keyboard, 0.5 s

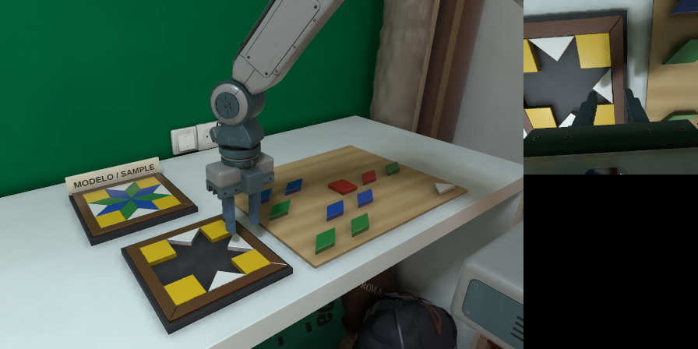R -35 360 572, 1 100 0, 81 -1 59, 40. Base. Camera 418, 0 42 91, 100 0 0

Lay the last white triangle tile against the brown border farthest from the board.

> d120 r15 w58 q24 z5
